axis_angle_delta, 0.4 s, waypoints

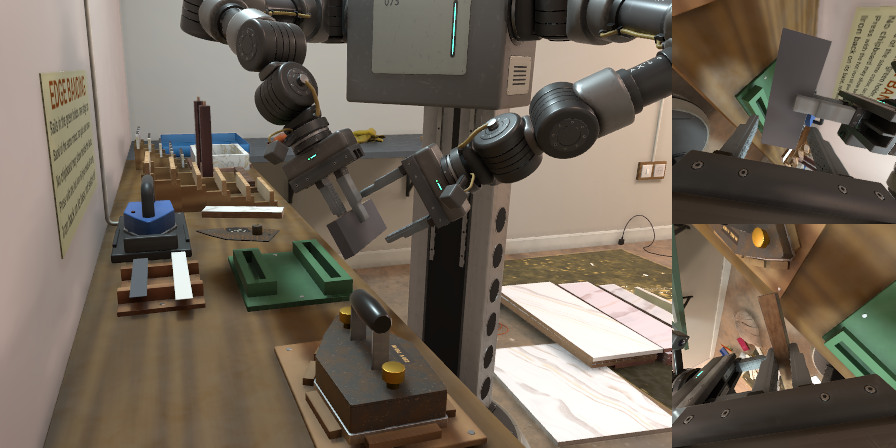R 502 113 150, -14 51 -85, 22 -82 -53, 16. L 459 134 151, 22 -82 -53, 14 -51 85, 68. Camera 1179 590 367, -77 -58 -26, -60 80 1

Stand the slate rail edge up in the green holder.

right position: 0.2 -3.0 -0.7; rotation: -0.50 -0.35 0.79 6.9; gripper: 0.0
left position: -1.3 0.5 3.1; rotation: 0.97 0.24 -0.04 11.1
